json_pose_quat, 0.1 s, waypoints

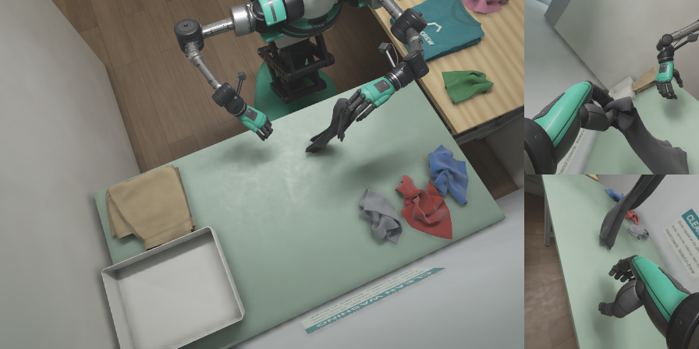R 458 -408 122, -1 0 -100, 71 70 0, 60, tips 15 9 124, 21 84 126, 4 84 125, -12 85 122, -27 87 109. L 614 -156 323, 8 -56 -83, -13 82 -56, 0, tips 17 -48 120, 21 -63 126, 4 -60 125, -12 -54 122, -27 -56 109. Base. Camera 944 -578 1206, -27 10 -96, 40 92 -2
{"right": {"position": [0.458, -0.408, 0.122], "rotation": [0.003, -0.386, -0.922, -0.001], "gripper": 0.060, "thumb": [0.015, 0.009, 0.124], "index": [0.021, 0.084, 0.126], "middle": [0.004, 0.084, 0.125], "ring": [-0.012, 0.085, 0.122], "little": [-0.027, 0.087, 0.109]}, "left": {"position": [0.614, -0.156, 0.323], "rotation": [0.019, -0.072, 0.953, -0.294], "gripper": 0.000, "thumb": [0.017, -0.048, 0.120], "index": [0.021, -0.063, 0.126], "middle": [0.004, -0.060, 0.125], "ring": [-0.012, -0.054, 0.122], "little": [-0.027, -0.056, 0.109]}, "base": [0.000, 0.000, 0.000]}

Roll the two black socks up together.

{"right": {"position": [0.458, -0.408, 0.121], "rotation": [0.003, -0.381, -0.925, -0.001], "middle": [0.004, 0.085, 0.125], "ring": [-0.012, 0.084, 0.122], "little": [-0.027, 0.086, 0.109]}, "left": {"position": [0.598, -0.150, 0.304], "rotation": [0.018, -0.074, 0.954, -0.290], "thumb": [0.019, -0.068, 0.109], "index": [0.020, -0.041, 0.117], "middle": [0.005, -0.052, 0.122], "ring": [-0.012, -0.055, 0.122]}}
